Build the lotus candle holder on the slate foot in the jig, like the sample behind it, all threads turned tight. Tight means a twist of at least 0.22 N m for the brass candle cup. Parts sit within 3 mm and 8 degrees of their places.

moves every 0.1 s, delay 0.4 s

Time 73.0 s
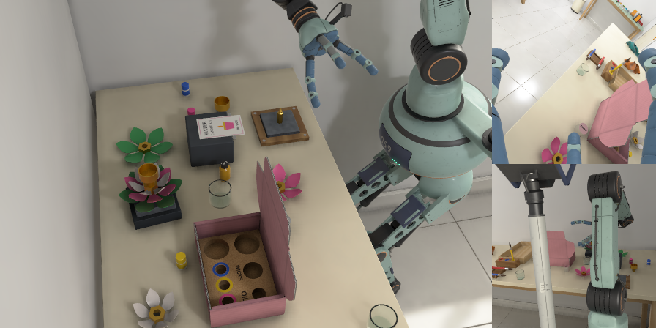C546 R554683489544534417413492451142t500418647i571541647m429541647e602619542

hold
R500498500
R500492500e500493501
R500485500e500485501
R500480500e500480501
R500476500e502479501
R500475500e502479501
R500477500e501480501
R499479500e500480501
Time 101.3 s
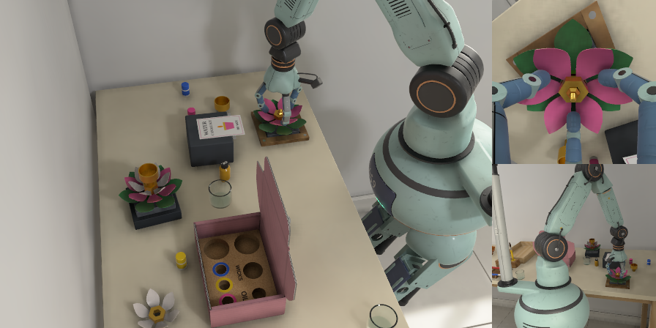C546 R526745533500600500426500433060t500462646i533519646m466519646e553605507

Rt500487500i510506500m490507500
Rt500488500i512507500m488508500
Rt500491500i511507500m489507500
Rt500494500i509505500m490506500
Rt500500501i503502500m494504500
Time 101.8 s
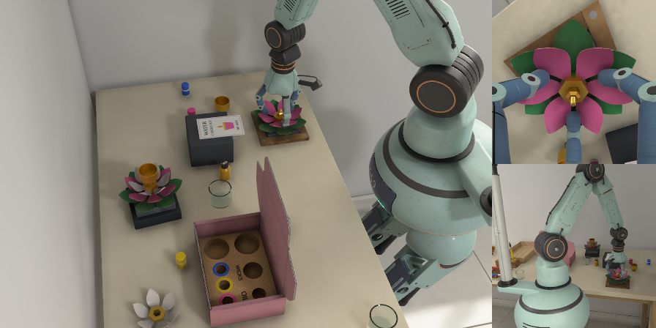C546 R526746534500600500426500433062t500460646i534519646m466519646e553605508

Ri498499500m500500501
Rt500503500m503498500
Rm504498500
Rm503498500
hold
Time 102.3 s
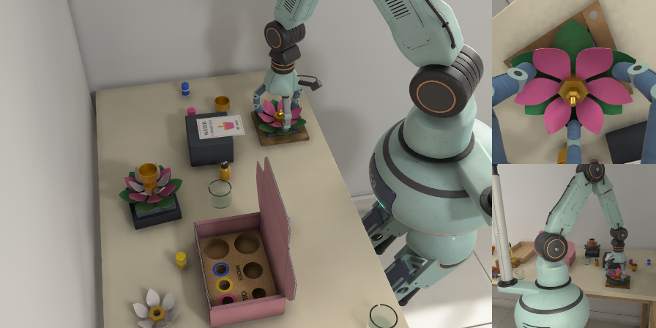C546 R526746533500600500426500433093t500446646i547527646m452527646e553605508

R500494500
R500484500
R500471499
R499458498
R495452493499499502500t500505500i495497500m504498500
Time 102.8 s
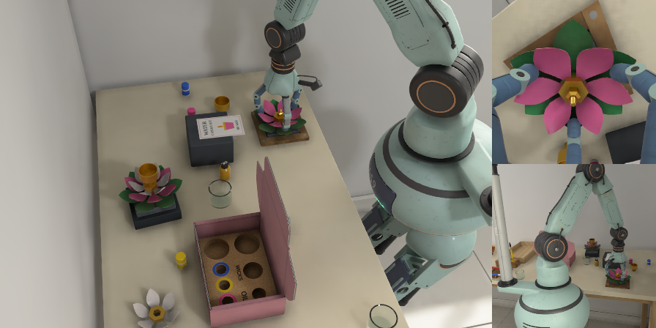C546 R526745534500600500426500433086t500449646i545526646m456525646e553604507

R490451485497498505500
R485457476494497508500t500505500m504498500
R480465468491495511500t500503500i496498500m504497500
R476474462489494513500t500500501i499500500m501500500
R473482459487494513500t500500501i499500500m501500500
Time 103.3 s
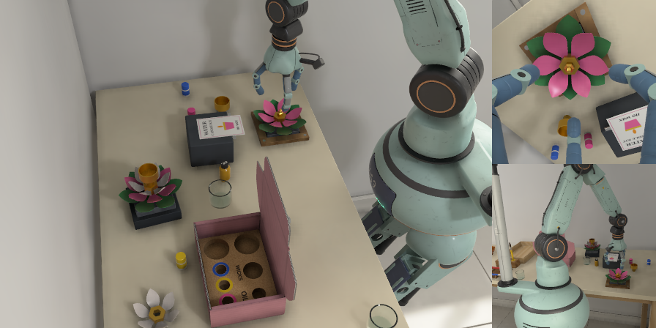C546 R523723530496600498427496432079t500453646i541524646m459524647e568593496

R471490457486493512500t500499500
R470495456485493511500t500501499
R470498456485493509500
R470501456484493509500
R470502455483492508500
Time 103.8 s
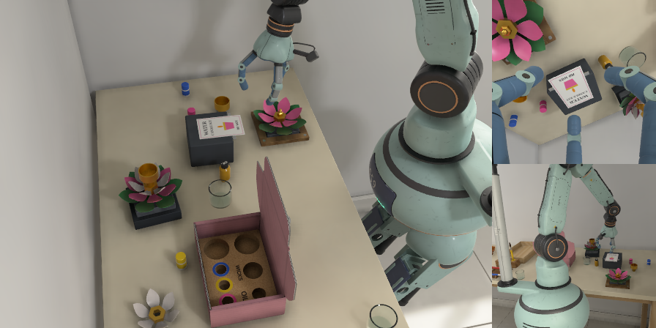C546 R512710511478595480437470428074t500454647i539523646m461523647e576589489

R470502455483492507500
R471502454483492506500
R473503453483493505500
R474503452487493503500
R474502452493492500500
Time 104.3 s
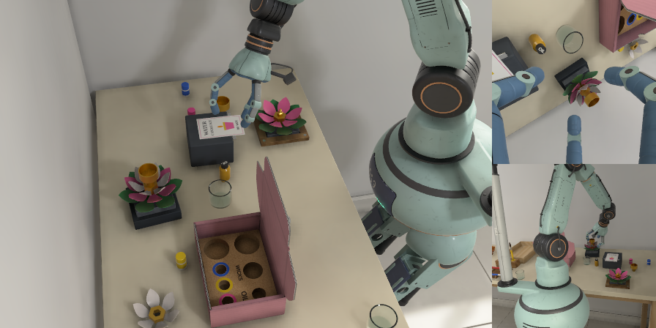C546 R495709486469581451454442433074t500455646i539523646m461523647e568592490

R475501451500492497500
R476501450507493495500
R478501449512493494500
R479500448515493495500
R480500448516493496500
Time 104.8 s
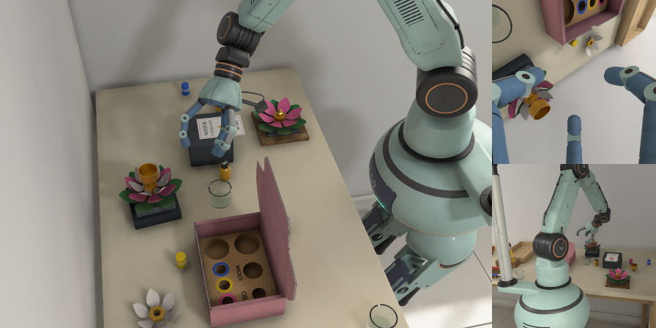C546 R481708459475568431466427441074t500455646i539523646m461523647e553600489

R481500447517494496500
R483503447517494497500
R483506447517494498500
R484511448517494498500
R485518450517494499500
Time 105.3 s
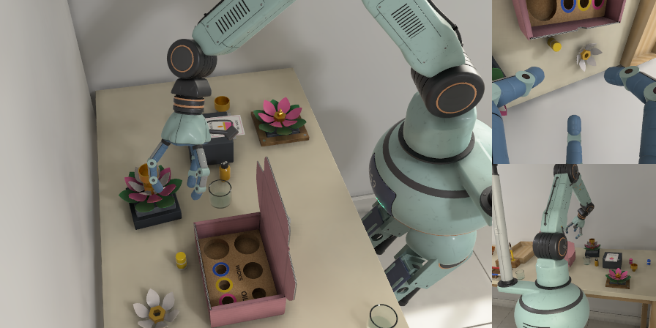C546 R471709430492585448469448420074t500455646i539523646m461523647e547605474

R486527455517494500500
R487536460517495501500
R490542469515496501500
R493547478512497501500
R496543488507498501500
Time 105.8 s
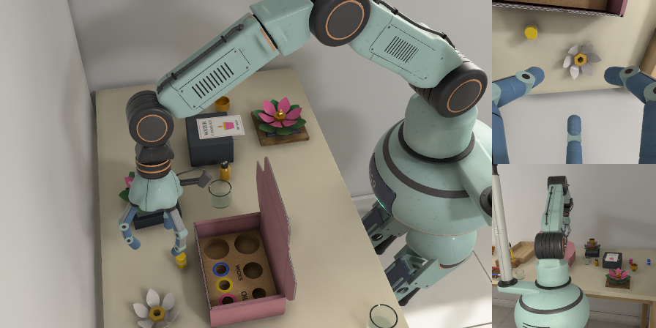C546 R463716403500598478478478405074t500455646i539523646m461523647e537620453

R498533495
R499520498500500501500
R500509500
R500502500500500500500
hold
